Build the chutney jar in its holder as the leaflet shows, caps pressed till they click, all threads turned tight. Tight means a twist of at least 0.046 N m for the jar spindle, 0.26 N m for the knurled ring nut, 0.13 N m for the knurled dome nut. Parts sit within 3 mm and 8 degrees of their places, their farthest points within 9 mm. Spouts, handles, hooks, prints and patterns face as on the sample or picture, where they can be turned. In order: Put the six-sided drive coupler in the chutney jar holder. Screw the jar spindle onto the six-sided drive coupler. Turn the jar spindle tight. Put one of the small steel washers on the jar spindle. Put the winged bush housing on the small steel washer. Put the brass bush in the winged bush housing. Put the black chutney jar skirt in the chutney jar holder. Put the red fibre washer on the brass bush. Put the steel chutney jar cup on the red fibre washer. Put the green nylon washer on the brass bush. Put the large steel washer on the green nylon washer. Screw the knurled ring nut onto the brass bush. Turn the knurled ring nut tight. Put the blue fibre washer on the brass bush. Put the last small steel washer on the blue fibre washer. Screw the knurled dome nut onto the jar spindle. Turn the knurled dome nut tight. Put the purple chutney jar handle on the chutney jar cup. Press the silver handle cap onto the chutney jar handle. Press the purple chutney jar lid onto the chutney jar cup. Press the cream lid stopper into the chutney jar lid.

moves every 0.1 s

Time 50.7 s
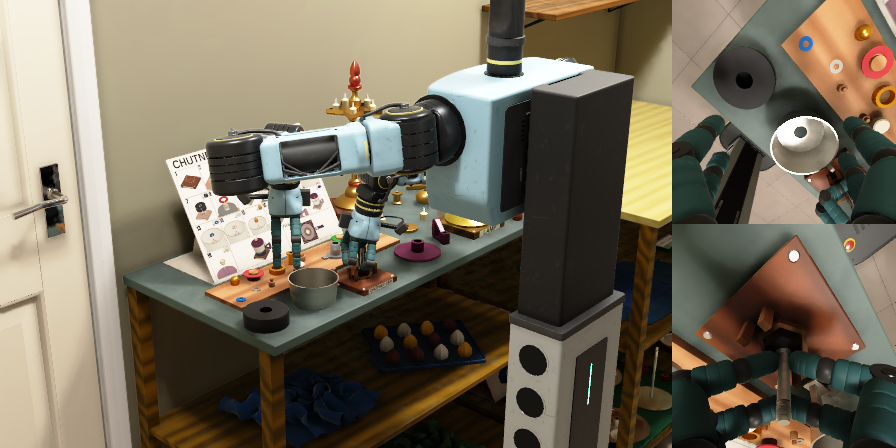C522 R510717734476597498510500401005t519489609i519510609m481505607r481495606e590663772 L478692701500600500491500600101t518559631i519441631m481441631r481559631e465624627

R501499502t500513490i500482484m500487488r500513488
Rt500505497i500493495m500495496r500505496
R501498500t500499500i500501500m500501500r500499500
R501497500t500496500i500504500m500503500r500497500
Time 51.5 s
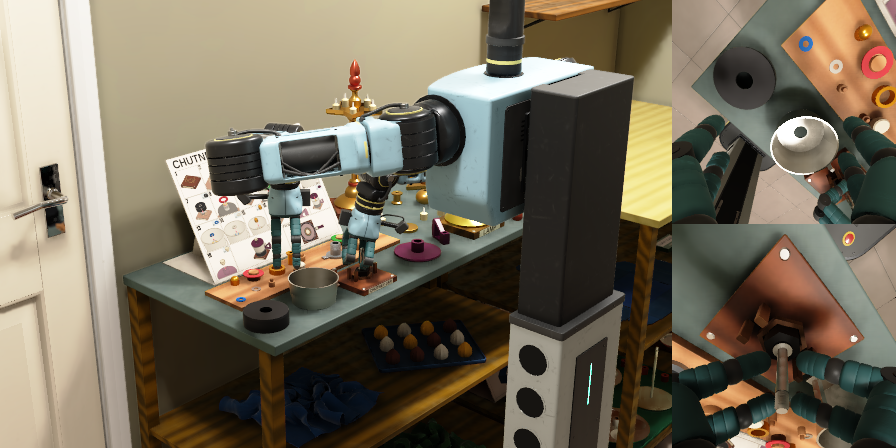C522 R509716734476597497512500401017t519483609i519516609m481514608r481486608e590664772 L477692701500600500491500600101t518559631i519441631m481441631r481559631e465624627

R504499492500446500500m500503501r500497501
R506499491500434500500
R508499492500429500500
R509499493499427500500
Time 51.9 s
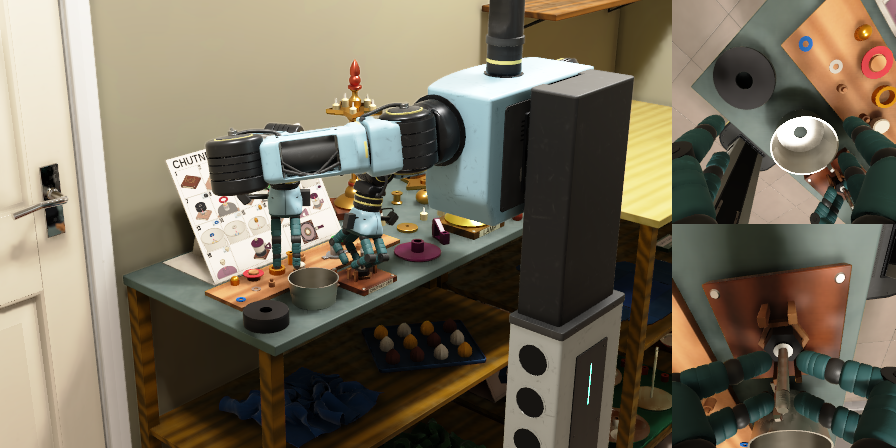C522 R511716731483597483573500432016t519484609i519516609m481515609r481484609e589659775 L478692701500600500491500600101t518559631i519441631m481441631r481559631e465624627

R511499494499426500500
R511499496499426500500
R513499498499426500500
R512499500499426500500
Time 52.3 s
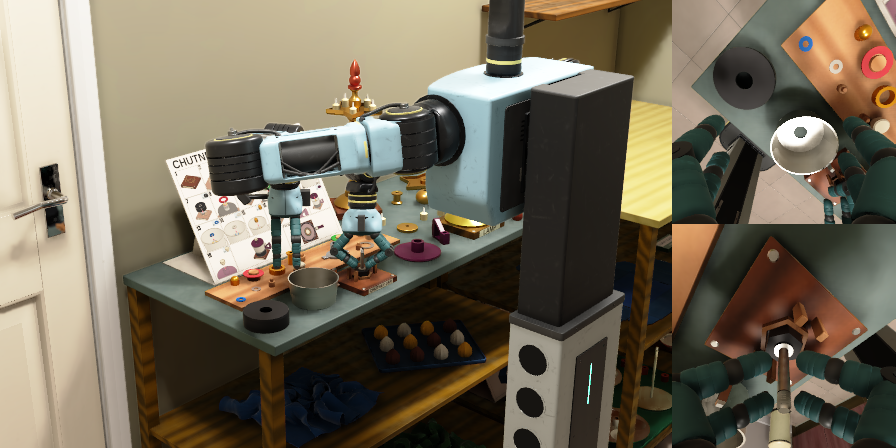C522 R515716729502597476600500505016t519484609i519516609m481516609r481484609e583654777 L477692701500600500491500600101t518559631i519441631m481441631r481559631e465624627

R512500502499426500500
R511500505500426500500
R510499507500426500500
R509499509500426500500
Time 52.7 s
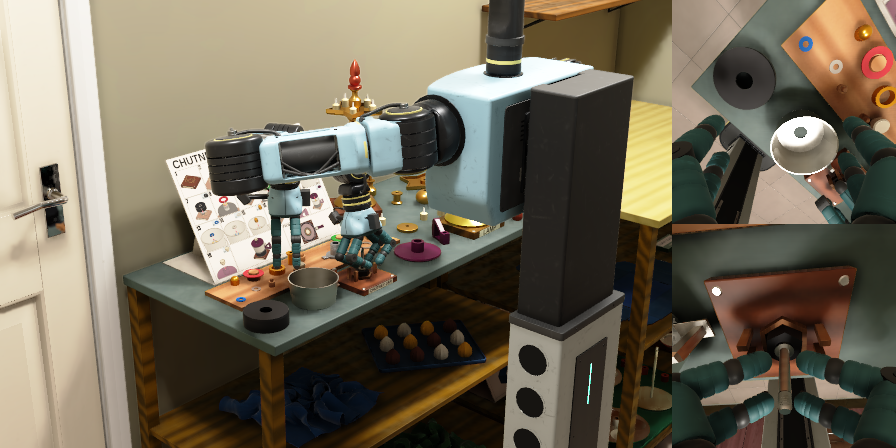C522 R519716731519597484565500576016t519484609i519516609m481516609r481484609e576649775 L477692701500600500491500600101t518559631i519441631m481441631r481559631e465624627

R507499510500428500500
R505500509500438500500
R503500508500452500500
R502500505500470500500
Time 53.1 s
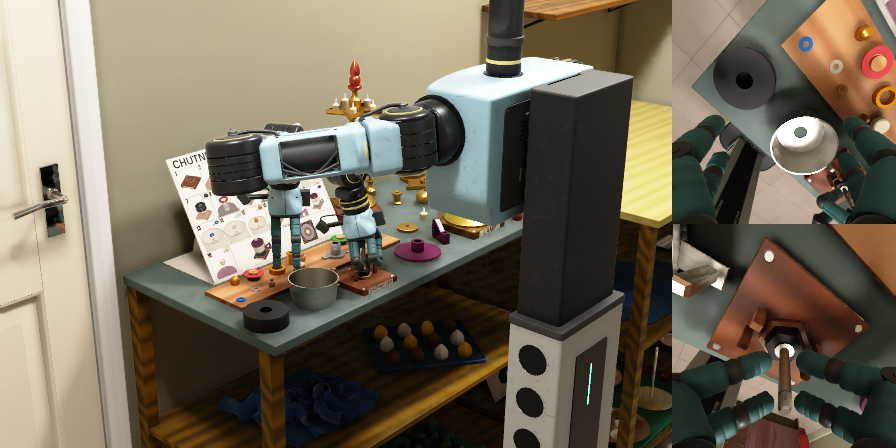C522 R520716734525597499505500600016t519484609i519516609m481516609r481484609e571645773 L477692701500600500491500600101t518559631i519441631m481441631r481559631e465624627

hold
R501499501500494500500
R501499500
hold
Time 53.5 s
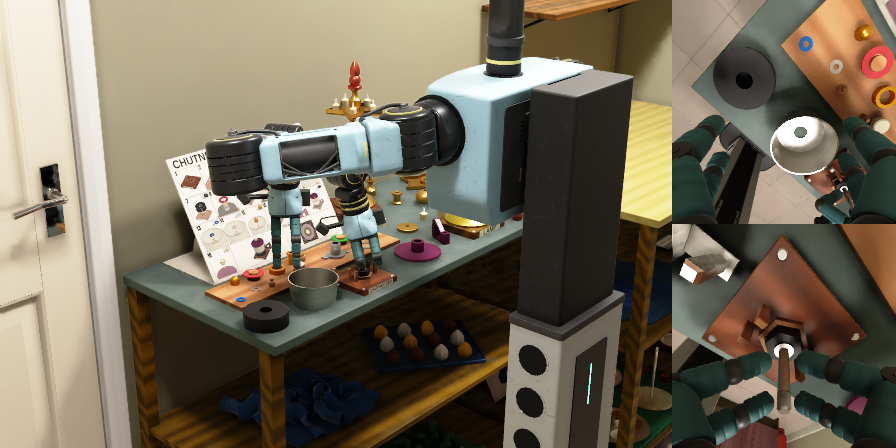C522 R520716735525597501496500600016t519484609i519516609m481516609r481484609e570645773 L477692701500600500491500600101t518559631i519441631m481441631r481559631e465624627

hold
R502502500
R502504500t500505500i500495500m500495500r500505500
R502504500
Rt500505500i500495500m500495500
